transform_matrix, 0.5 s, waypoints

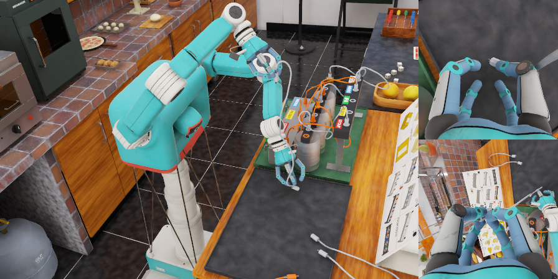R 510 -127 521, 66 -28 -70, -25 80 -55, 4, tips 0 -12 120, 3 0 115, 0 6 116, -16 0 121. L 563 -67 57, 48 -36 -80, 21 -83 51, 36, tips 0 25 123, 25 0 123, 0 -25 123, -25 0 123. Base. Camera 850 -1213 1138, -38 71 -59, 91 40 -11
right matrix: -0.709 -0.245 0.661 0.510 -0.535 0.798 -0.277 -0.127 -0.460 -0.550 -0.697 0.521; gripper: 0.004; thumb: 0.000 -0.012 0.120; index: 0.003 0.000 0.115; middle: 0.000 0.006 0.116; ring: -0.016 0.000 0.121
left matrix: 0.851 0.211 0.480 0.563 0.413 -0.835 -0.365 -0.067 0.324 0.509 -0.798 0.057; gripper: 0.036; thumb: 0.000 0.025 0.123; index: 0.025 0.000 0.123; middle: 0.000 -0.025 0.123; ring: -0.025 0.000 0.123
base: 0.000 0.000 0.000

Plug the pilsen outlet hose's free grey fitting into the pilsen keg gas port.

right matrix: -0.709 -0.245 0.662 0.509 -0.534 0.799 -0.277 -0.127 -0.461 -0.550 -0.697 0.521; gripper: 0.000; thumb: 0.000 0.011 0.103; index: -0.025 0.000 0.086; middle: 0.000 -0.024 0.086; ring: 0.025 -0.001 0.072
left matrix: 0.852 0.210 0.479 0.562 0.411 -0.835 -0.366 -0.070 0.323 0.509 -0.798 0.056; middle: 0.000 -0.025 0.124
